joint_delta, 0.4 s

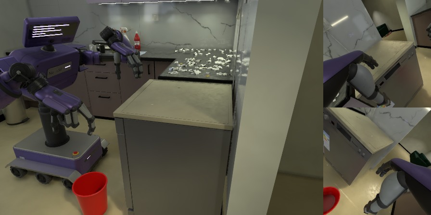R joints 58 73 -11 121 79 -88 23, 695 -548 812, -1 0 -100, 97 23 -1, 151, tips 27 -8 218, 41 169 219, 11 169 219, -17 70 116, -38 68 104. L joints 105 22 -56 117 56 -100 65, 752 11 929, 15 -15 -98, -94 28 -19, 151, tips 27 8 218, 41 -169 220, 11 -171 219, -17 -70 115, -38 -68 104. Torso joints 130. Camera 1383 -1312 1347, -26 87 -42, 96 27 -2

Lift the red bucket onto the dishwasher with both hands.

R406506525494533586398484t500509500i500491500m500492500r500500500l500499500 L384540493606438649459487t499494500i500508500m500509500r500500500l500500500
